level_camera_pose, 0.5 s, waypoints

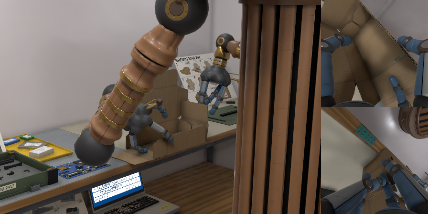R 207 475 2045, -25 95 -18, -66 -30 -69, 0, tips 0 27 161, 32 5 189, -1 34 189, -32 3 190. L -21 540 1853, 49 65 57, 73 4 -68, 151, tips 0 86 179, 85 0 179, 0 -85 179, -74 0 178. Base. Camera 1412, 0 23 97, 100 -1 0
R552619761475595482434470431000t500500500i500500500m500500500r500500500 L495635713549565557573504432151t500500500i500500500m500500500r500500500 B500500500

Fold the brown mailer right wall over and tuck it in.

R547620760474595482434469431000t500501499m500498499 L496639713551564557573503432137t500499501m500504500r444503485
